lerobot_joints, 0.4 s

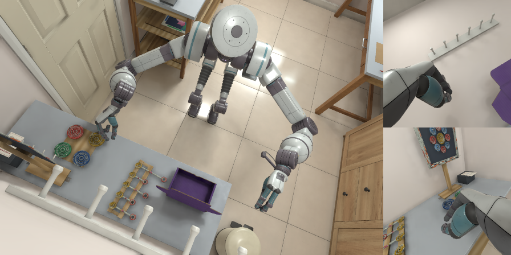R joints 78 52 -9 115 33 -89 94, 836 -442 105, 61 36 -71, 50 -86 -1, 1, tips 22 41 153, 25 70 155, 9 54 93. L joints 103 54 -36 100 37 -31 34, 962 319 291, 84 -22 -49, -47 13 -87, 0, tips 20 -50 153, 30 -65 155, 6 -64 154. Torso joints 195. Base. Camera 1173 -42 1285, -41 -1 -91, -29 95 12
{"right_j1.pos": 77.9, "right_j2.pos": 52.3, "right_j3.pos": -8.6, "right_j4.pos": 114.5, "right_j5.pos": 33.4, "right_j6.pos": -88.9, "right_j7.pos": 94.5, "right_grip.pos": 0, "right_thumb_x.pos": 21.8, "right_thumb_y.pos": 41.3, "right_thumb_z.pos": 153.3, "right_index_x.pos": 24.6, "right_index_y.pos": 70.3, "right_index_z.pos": 155.1, "right_middle_x.pos": 8.7, "right_middle_y.pos": 54.2, "right_middle_z.pos": 92.7, "left_j1.pos": 103.3, "left_j2.pos": 54.4, "left_j3.pos": -36.2, "left_j4.pos": 100.1, "left_j5.pos": 36.6, "left_j6.pos": -31.1, "left_j7.pos": 34.1, "left_grip.pos": 0, "left_thumb_x.pos": 20.3, "left_thumb_y.pos": -50.4, "left_thumb_z.pos": 152.6, "left_index_x.pos": 29.8, "left_index_y.pos": -64.9, "left_index_z.pos": 154.6, "left_middle_x.pos": 5.5, "left_middle_y.pos": -63.9, "left_middle_z.pos": 153.6, "t1.pos": 194.6, "forward.pos": 0.0, "left.pos": 0.0, "turn_left.pos": 0.0}

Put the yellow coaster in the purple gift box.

{"right_j1.pos": 76.9, "right_j2.pos": 53.0, "right_j3.pos": -7.8, "right_j4.pos": 115.5, "right_j5.pos": 31.2, "right_j6.pos": -90.5, "right_j7.pos": 97.0, "right_grip.pos": 2, "right_thumb_x.pos": 21.1, "right_thumb_y.pos": 39.9, "right_thumb_z.pos": 153.4, "right_index_x.pos": 23.1, "right_index_y.pos": 76.0, "right_index_z.pos": 155.3, "right_middle_x.pos": 8.7, "right_middle_y.pos": 54.3, "right_middle_z.pos": 92.8, "left_j1.pos": 103.4, "left_j2.pos": 54.4, "left_j3.pos": -36.2, "left_j4.pos": 100.2, "left_j5.pos": 36.5, "left_j6.pos": -31.2, "left_j7.pos": 34.1, "left_grip.pos": 0, "left_thumb_x.pos": 21.2, "left_thumb_y.pos": -51.5, "left_thumb_z.pos": 151.7, "left_index_x.pos": 30.2, "left_index_y.pos": -63.2, "left_index_z.pos": 153.5, "left_middle_x.pos": 5.6, "left_middle_y.pos": -63.2, "left_middle_z.pos": 153.7, "t1.pos": 194.6, "forward.pos": 0.1, "left.pos": 0.0, "turn_left.pos": 0.0}
